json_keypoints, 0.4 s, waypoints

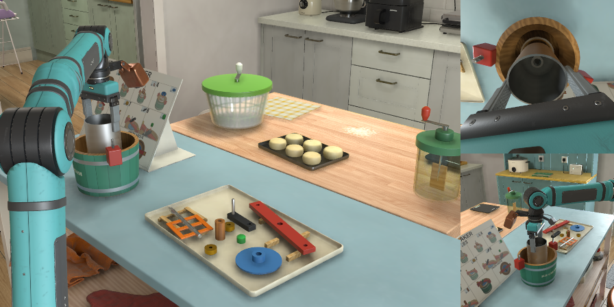R 652 450 184, 0 0 -100, 0 100 0, 94. Camera -324 -693 691, 75 54 -38, 58 -81 -1
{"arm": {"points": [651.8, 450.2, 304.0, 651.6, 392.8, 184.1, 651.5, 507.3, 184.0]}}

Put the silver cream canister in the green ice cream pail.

{"arm": {"points": [651.2, 450.1, 249.4, 650.9, 397.6, 129.5, 650.8, 502.1, 129.4]}}
